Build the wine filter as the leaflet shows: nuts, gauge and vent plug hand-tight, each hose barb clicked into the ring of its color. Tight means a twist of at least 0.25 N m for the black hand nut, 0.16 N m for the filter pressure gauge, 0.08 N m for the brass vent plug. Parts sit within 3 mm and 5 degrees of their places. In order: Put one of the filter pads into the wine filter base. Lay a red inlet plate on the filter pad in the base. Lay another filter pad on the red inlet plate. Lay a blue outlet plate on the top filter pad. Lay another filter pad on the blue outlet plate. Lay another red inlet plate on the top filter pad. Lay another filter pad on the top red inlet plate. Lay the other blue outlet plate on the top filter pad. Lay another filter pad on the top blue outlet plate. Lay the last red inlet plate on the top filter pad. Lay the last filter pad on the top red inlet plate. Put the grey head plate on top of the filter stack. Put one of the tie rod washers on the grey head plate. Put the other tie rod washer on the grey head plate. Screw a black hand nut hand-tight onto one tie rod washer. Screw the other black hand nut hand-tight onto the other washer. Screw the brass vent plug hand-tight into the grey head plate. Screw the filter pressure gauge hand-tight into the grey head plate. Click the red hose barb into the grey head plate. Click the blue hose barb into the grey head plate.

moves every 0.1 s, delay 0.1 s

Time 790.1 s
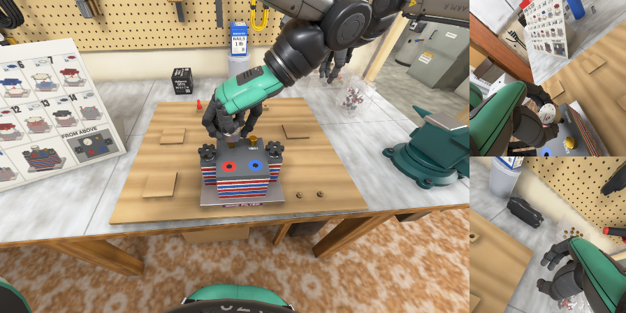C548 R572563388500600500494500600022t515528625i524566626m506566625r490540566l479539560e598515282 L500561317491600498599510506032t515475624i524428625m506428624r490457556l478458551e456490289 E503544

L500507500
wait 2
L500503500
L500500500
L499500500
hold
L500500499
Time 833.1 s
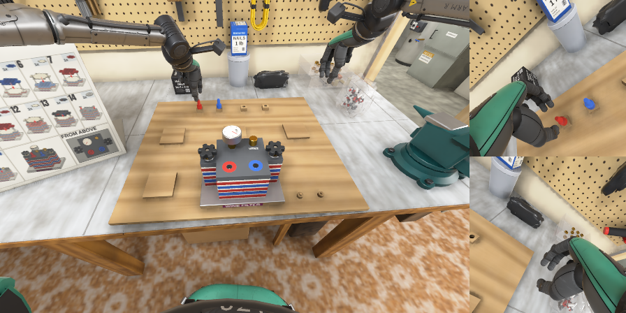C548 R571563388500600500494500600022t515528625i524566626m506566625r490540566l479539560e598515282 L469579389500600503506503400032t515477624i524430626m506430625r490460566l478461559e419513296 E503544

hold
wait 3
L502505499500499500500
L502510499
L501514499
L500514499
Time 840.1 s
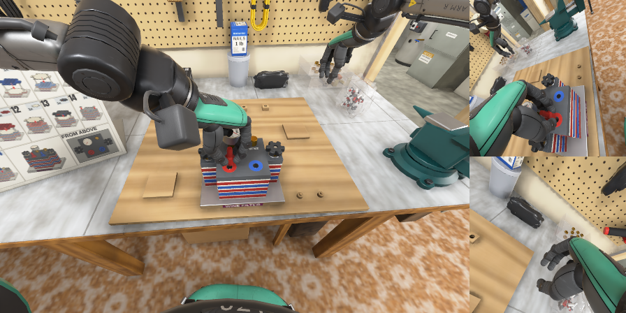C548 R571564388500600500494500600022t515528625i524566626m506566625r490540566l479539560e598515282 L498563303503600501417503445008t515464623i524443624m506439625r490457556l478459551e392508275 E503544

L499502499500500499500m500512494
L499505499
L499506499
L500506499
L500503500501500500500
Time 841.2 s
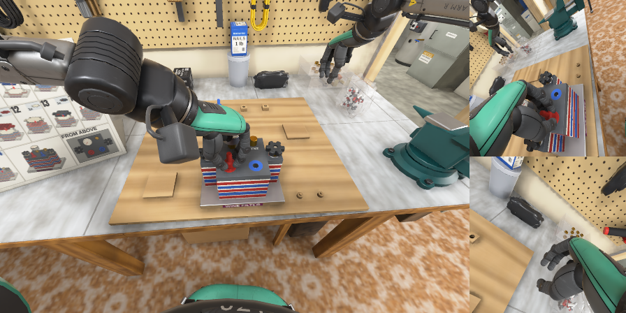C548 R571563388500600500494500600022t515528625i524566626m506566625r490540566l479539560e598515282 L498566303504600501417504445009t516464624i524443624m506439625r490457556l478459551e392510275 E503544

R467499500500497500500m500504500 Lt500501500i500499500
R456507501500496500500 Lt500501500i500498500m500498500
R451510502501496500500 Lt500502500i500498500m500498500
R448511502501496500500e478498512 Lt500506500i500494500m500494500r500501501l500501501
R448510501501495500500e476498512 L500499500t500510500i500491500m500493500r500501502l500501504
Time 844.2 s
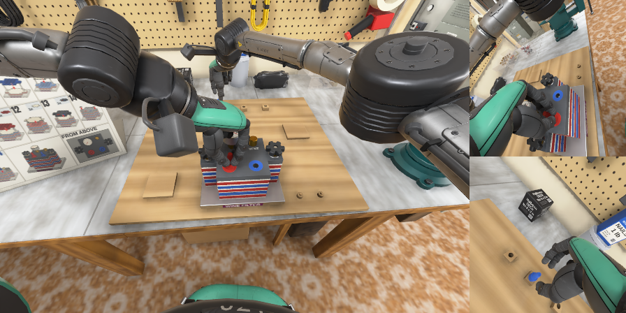C548 R486580390499600503468497595032t515523625i523571626m506570625r490540566l479539560e546528298 L498564303504600501417504445002t515460623i523447625m506440626r491460559l479461553e392509274 E503544

Lt501488496m500509496l500499499
R500503499 L500502500r499499499l500499499
R500508499 L500505500i499506498
R500512499 L500509500t501486495m500510496r499499499l500499499
R500513500e501510501 L500511500r500499499
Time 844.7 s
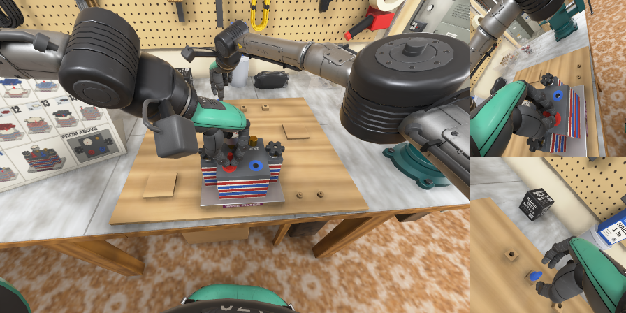C548 R486581390499600503468497595032t515523625i523571626m506570625r490540566l479539560e546529298 L498565303504600502417505445001t515460623i523448625m506440626r490458557l478459551e392510275 E503544

R500513501e501512501 L500512500
R501514502e500511501 L500512501i498506498
R501514502e500509501
R500514502e500509500
R500510502e500507500
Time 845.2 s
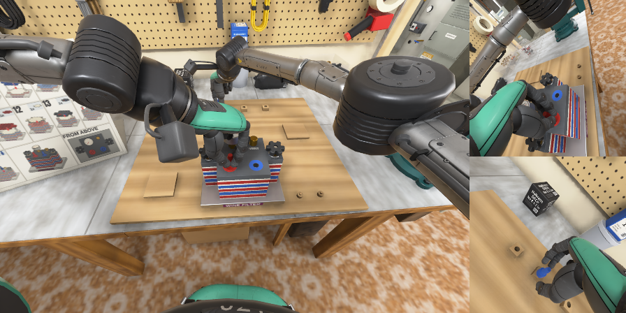C548 R486588390499600503468497595032t515523625i523571626m506570625r490540566l479539560e547534299 L498565303505600503417506445001t515460624i523449625m506440626r490458556l478459551e392510275 E503544

R500505502
R501501502
hold
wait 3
R501502504
hold
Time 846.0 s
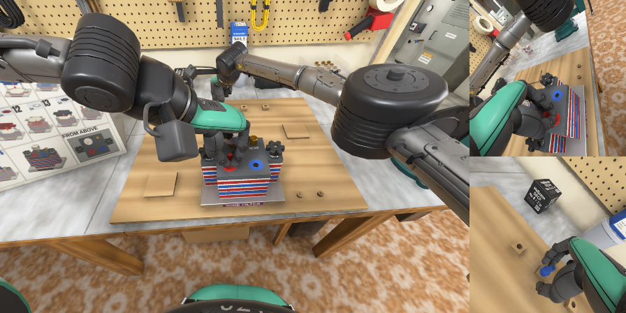C548 R486591390499600503468497595032t515523625i523571626m506570625r490540566l479539560e547536299 L498565303505600503417506445001t515460624i523449625m506440626r490457556l478459551e392510275 E503544

hold
hold
R500500502t500506499i500494499m500496500
Rt500507499i500493499m500491500
Rt500506500m500490500
Rt500503500i500496500m500495500
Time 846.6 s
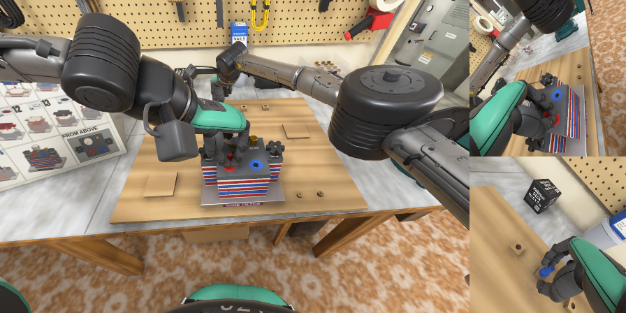C548 R486591391499600503468497595023t515528624i523566625m506566625r490540566l479539560e546536299 L498565303505600503417506445001t515460624i523449625m506440626r490457556l478459551e392510275 E503544

Rt500503500i500496500m500497500
Rt500504500i500496500m501500500
Ri500496500m500500499
Rt500505498i500498499m500496498
Rt501515494i499493497m499491496r500500497l500500498
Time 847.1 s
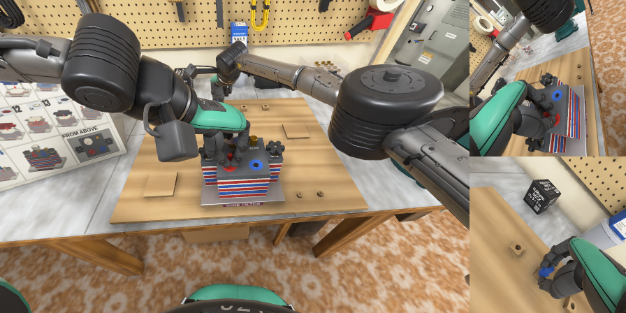C548 R486590391499600503468496595014t515532624i523562626m507561625r490540566l479539560e546536299 L498565303505600503417506445001t515460624i523449625m506440626r490457556l478459551e392510275 E503544

Rt503524490i498487495m499486494
Rm499486494r500500497l501500497
Rt503523491r500500497
Rt503523490l501501497
Rr500500497
R501501501r500500497l500500498 L500511501
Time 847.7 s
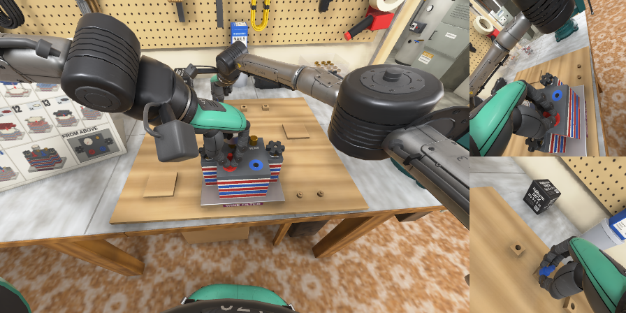C548 R486590391499600503468496595011t515535623i524561625m506561625r490540561l479539556e546536299 L498565303505600503417506445001t515460624i523449625m506440626r490457556l478459551e392510275 E503544

R501497501l500500498 L500507501
R501492502r500501497l500500498 L500502501e502496500
R500488502 L500497501
R500485501m500489494l500501498 L500494500
R500480500 L500494500
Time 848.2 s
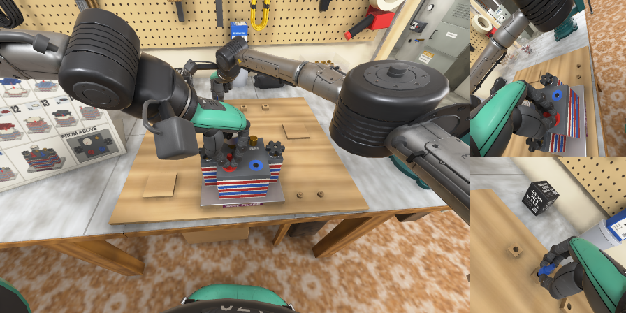C548 R486587391499600503468497595008t516537622i524562625m506559625r490540557l479540552e545535298 L498565303504600502417504445001t515460624i523449625m506440626r490457556l478459551e392509274 E503544

R500475499r500502499l500501499 Lt501484494i498506497m499511495
R500476499 Lt501484494
R500482500
R500490501
hold
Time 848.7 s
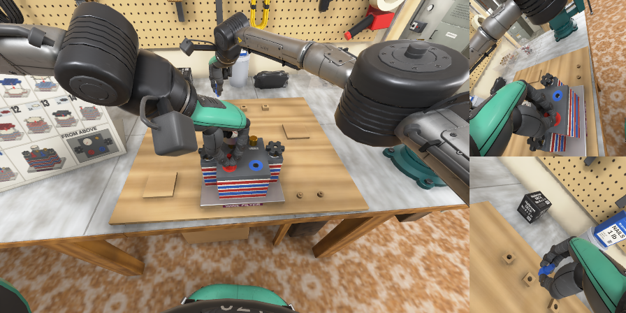C548 R486576391499600503468497595008t516537622i524562625m506559625r490542556l478541551e546529298 L498564303504600501417504445000t516459624i522450624m506442626r490457556l478459551e392509274 E503544

hold
hold
Lt500484494
R500500498
Li499505498
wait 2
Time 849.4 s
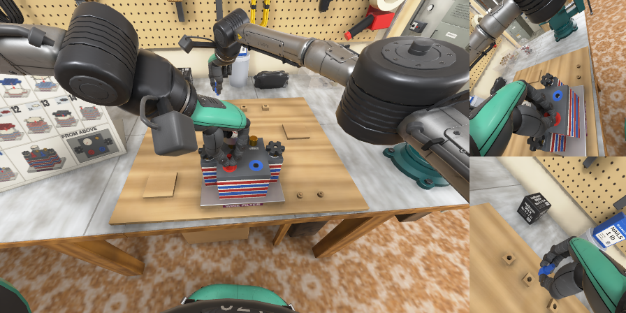C548 R485576390499600503468497595008t516537622i524562625m506559625r490542556l478541551e546529298 L498564303504600501417504445000t516459624i522450624m506442626r490457556l478459551e392509274 E503544

L500498501t500492497i500503499m500505498
L500499501t499500500i499500500m500501500
Lt500501500i500499500m500499500
Lt500501500i500497500m500498500
Lt500501500i500497500m500498500
L500499501t500502500i500497500m500497500
L500493501t499509500i500489501m500493500r500500503l500500502
R500500498i497486494m500490495l500501500 L498486501t499510499i501487500m500496499r500501504l500501503
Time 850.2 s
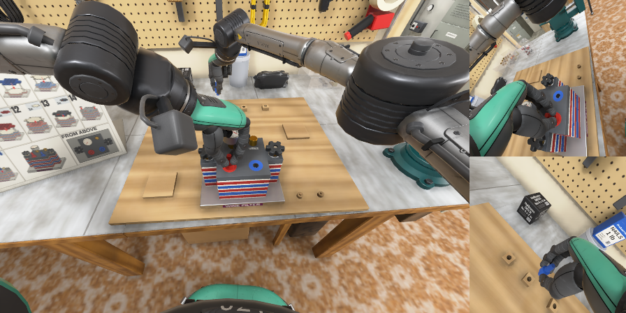C548 R486576390499600503468497595008t516537622i524562625m506559625r490542556l478541551e546529298 L498564303504600502417504445005t516463625i522447624m506439626r490457556l478459551e392509274 E503544

R502497493500499500500 L491479503500498500500t499507499i501489500m500499499r500503504l501502506
R505494486501498500500e526498503 L482477506499496500500t500502500i501496501r500502505
R507491475501495500500e539493501 L470485510499493501500i500501501r500501505l500500503
R510490466501493501500 L460495515499491501500r500499503l500500502
R512487459501492501500 L455502517499490501500r500500502l500500502
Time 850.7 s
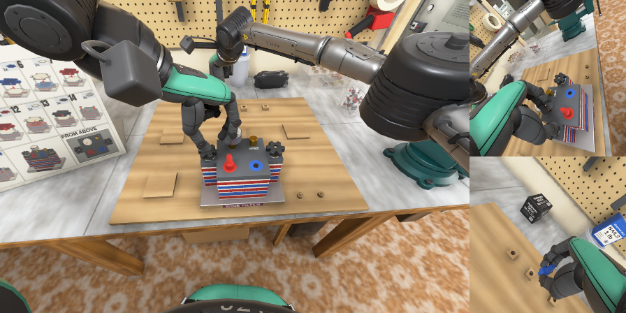C548 R487574384499600504464496593008t516537623i524561625m507559625r490543556l478542551e557527298 L490554306504600501420504440022t515471624i524434625m506435625r490460563l479460557e387510268 E503544

R513485454500491501500 L454503517500489501500r500500502
R514484452500490501500 L454503517500489502500
R515484452500490501500 L455503517499490502500
R515484452500490500500 L455503517499490502500
R514484452500490500500 L455503518499489502500
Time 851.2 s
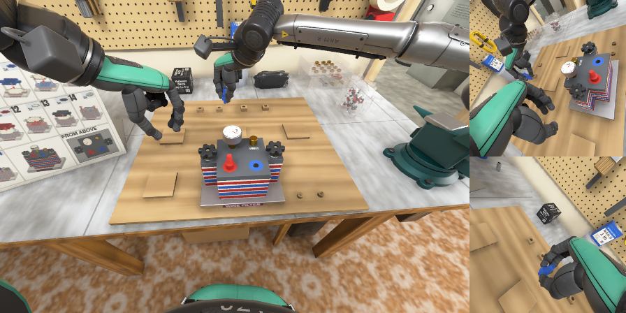C548 R494566361496600507450492586008t516537623i524561625m507559625r490543556l478542551e583521292 L466555315502600501433502425020t515471624i523436625m506436625r490460566l478460559e376523254 E503544

R514484452500489501500 L459503516499490501500
R514485452500489501500 L465503514500492501500
R514484452500490501500 L474502510500494501500
R514484452500490501500 L482501507500496501500
R515484453500490501500 L491500504500498501500
